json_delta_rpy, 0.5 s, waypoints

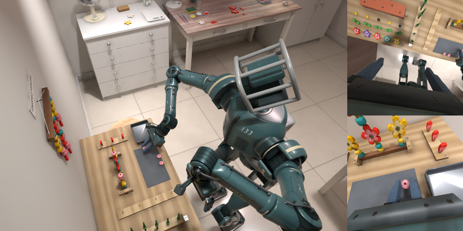R 475 -245 44, 71 -1 -71, -2 -100 -1, 22. L 416 206 369, 0 0 -100, 0 -100 0, 110. Base. Camera 633 484 1165, -27 -59 -76, -91 40 0

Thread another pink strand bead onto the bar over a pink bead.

{"right": {"position": {"x": 54.4, "y": 26.4, "z": 95.4}, "grip": 0.14}, "left": {"position": {"x": 0.3, "y": 0.1, "z": -0.2}}, "base": {"forward": -0.2, "left": 0.1, "turn_left": 0.0}}
